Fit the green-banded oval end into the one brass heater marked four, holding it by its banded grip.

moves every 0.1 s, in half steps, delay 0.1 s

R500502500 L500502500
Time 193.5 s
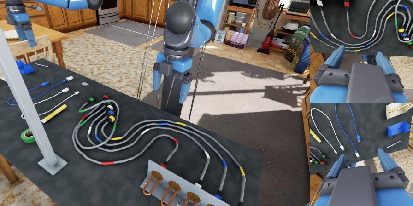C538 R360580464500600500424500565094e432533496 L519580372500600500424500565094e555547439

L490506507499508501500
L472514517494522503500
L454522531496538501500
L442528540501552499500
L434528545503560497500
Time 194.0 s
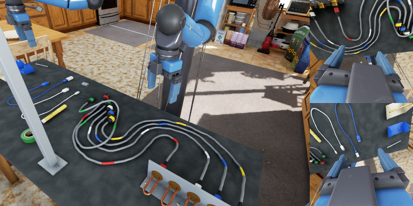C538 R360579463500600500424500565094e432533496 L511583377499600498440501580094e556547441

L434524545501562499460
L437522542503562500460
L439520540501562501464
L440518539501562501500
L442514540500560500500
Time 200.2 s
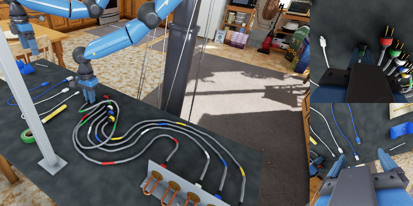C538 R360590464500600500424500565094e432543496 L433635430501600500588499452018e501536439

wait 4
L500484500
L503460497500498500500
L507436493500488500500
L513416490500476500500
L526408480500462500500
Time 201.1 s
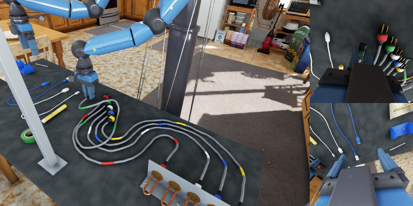C538 R360590464500600500424500565094e432543496 L434626429500600500590500456018e508542439

L540408469500450500500
L556420454500444497500
L568438444500442497500
L577456436499438499500
L583472433499438499500
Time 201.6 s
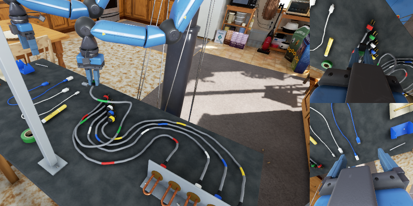C538 R360590464500600500424500565094e432543496 L446602419500600500600500500018e524550438

L583484433500438497500
L581490434500438497500
L580492436499438499500
L578496434499438499500
L577500436499438499500
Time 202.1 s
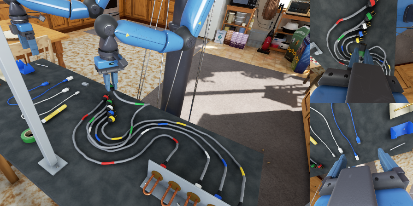C538 R360589463500600500424500565094e432543496 L468597401500600500583501556018e538554436

L576500437499438499500
L577502439500438497500
L577506439500438497500
L577510439499440499500
L577510436499440499500
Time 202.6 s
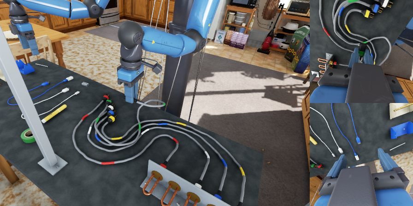C538 R360590464500600500424500565094e432543496 L489597383501600500536500593018e547556436

L577510436500440497500
L577512436500438497500
L578516434499438499500
L580518433499440499500
L581526434500442497500
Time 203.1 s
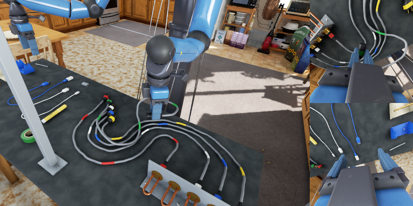C538 R360590464500600500424500565094e432543496 L511600365501600500477500597018e551556432

L580538436500440497500
L573556440500442497500
L563570444499444499500
L546578447499450499500
L529580447499458499500
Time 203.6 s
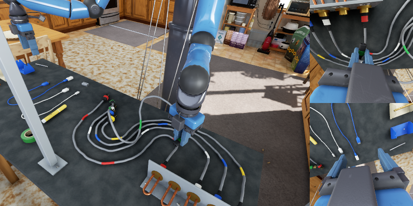C538 R360589464500600500424500565094e432543496 L532612348502600502428500569018e553554424

L508562445499474499500
L489538449
L483520460
L486508474
R501502501 L492502489
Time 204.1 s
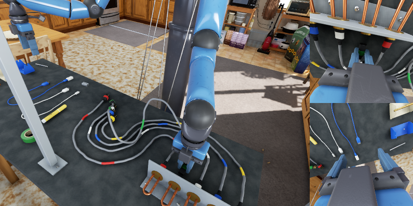C538 R360590463500600500424500565094e432543496 L534626334502600502415501553018e550549408

hold
L500502500
hold
L500502497
L497502491503500497500
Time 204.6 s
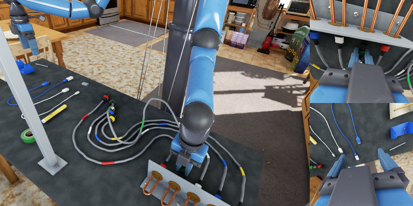C538 R360589464500600500424500565094e432543496 L533626333502600502415501553018e550548407

L493502487506498497500
L492502486504498499500
L492502486501500499500
L493502487
L494502489
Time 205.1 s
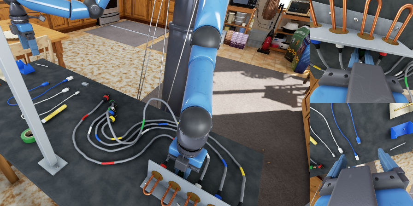C538 R360590463500600500424500565094e432543496 L531627330504600505415501552019e548544401

L493502487
L493504487
L493504487
hold
hold
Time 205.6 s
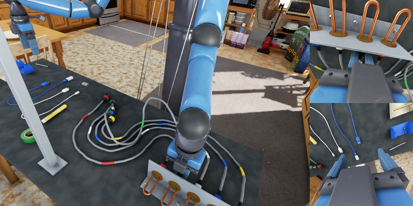C538 R360589464500600500424500565094e432543496 L530626329504600506415501552019e547542398

L496504490
hold
hold
L492502483
L487502479496500501500
L485500473494500503500
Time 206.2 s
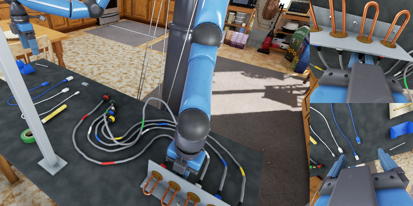C538 R360589464500600500424500565094e432543496 L530626328505600506415501552019e546542397

L483500469
L481500463493500504500
L478498460
L476498459
L481498466
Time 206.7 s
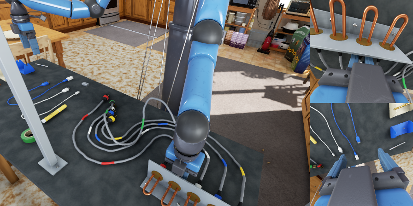C538 R360589464500600500424500565094e432543496 L529626327505600507415501552019e545539394

L486500474
L493500484493500504500
L497502494
L503502503496500501500
L504502504
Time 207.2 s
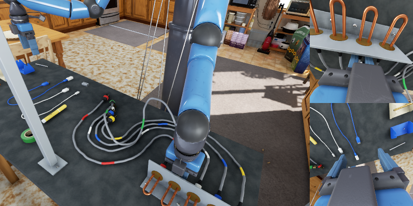C538 R360589464500600500424500565094e432543496 L529626327504600505415501552019e546541396

L501502504500500500500
L504502504
hold
hold
L503502503
L501502499501500499523
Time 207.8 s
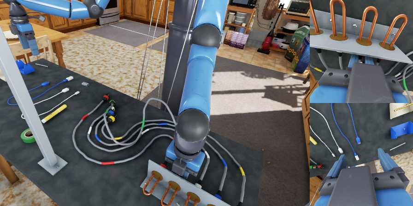C538 R360590463500600500424500565094e432543496 L529626327504600504415501552019e547542398

L501502499
L500502497
hold
hold
L499504501
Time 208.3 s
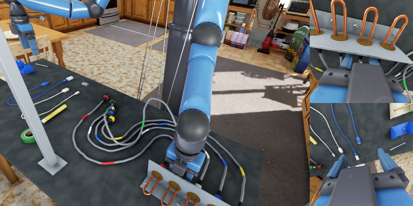C538 R360589463500600500424500565094e432543496 L530626327504600505415501552042e546541397

L500500503
L501486501
L501470501
L503452506
L507440513
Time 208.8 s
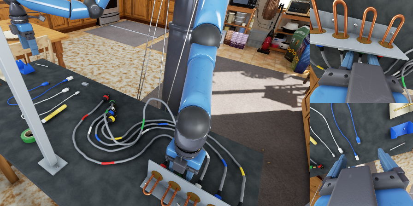C538 R360590464500600500424500565094e432543496 L529623327504600505415501552042e547543398

L511438517
L515442521
L514454520
L511466517
L507484510
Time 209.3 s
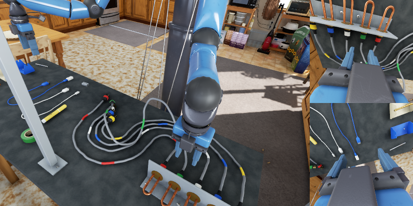C538 R360590464500600500424500565094e432543496 L532606331504600504415501552042e549548406

hold
hold
hold
hold
hold
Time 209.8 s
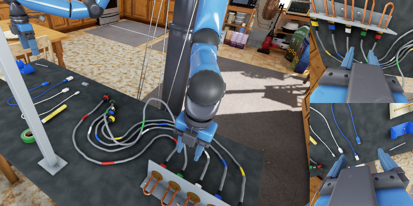C538 R360590463500600500424500565094e432543496 L533604333504600505415501552042e550548408

hold
hold
hold
hold
hold
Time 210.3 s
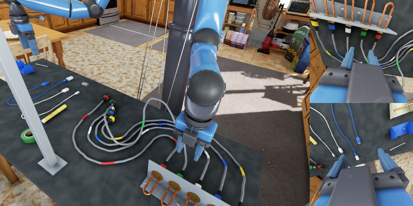C538 R360590464500600500424500565094e432543496 L533604333504600505415501552042e550548408

hold
hold
hold
hold
hold
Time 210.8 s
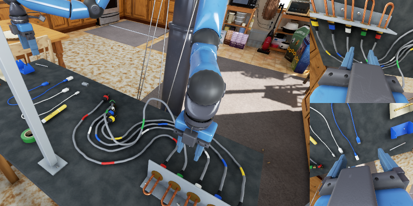C538 R360590464500600500424500565094e432543496 L533604333504600505415501552042e550548408

done
